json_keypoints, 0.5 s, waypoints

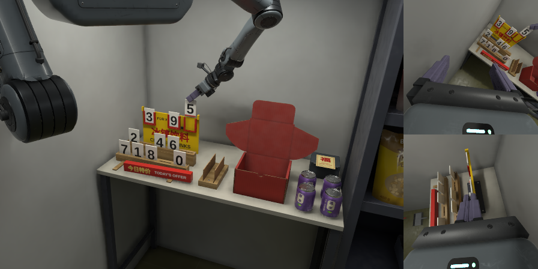R 409 -550 280, 64 37 -67, 50 -87 0, 4. L 293 98 418, 58 -50 -64, -56 -82 13, 94. Base. Camera -708 348 711, 69 -61 -39, -65 -76 4
{"right": {"points": [331.7, -593.8, 360.8, 402.7, -539.7, 279.8, 414.4, -560.1, 279.8]}, "left": {"points": [223.2, 157.6, 495.0, 261.3, 51.1, 425.4, 325.2, 144.4, 410.9]}, "base": [0.0, 0.0, 0.000]}

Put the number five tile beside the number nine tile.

{"right": {"points": [331.8, -594.0, 351.6, 403.7, -541.3, 270.6, 413.7, -558.7, 270.6]}, "left": {"points": [223.1, 157.6, 495.1, 261.3, 51.1, 425.5, 325.1, 144.4, 411.0]}}
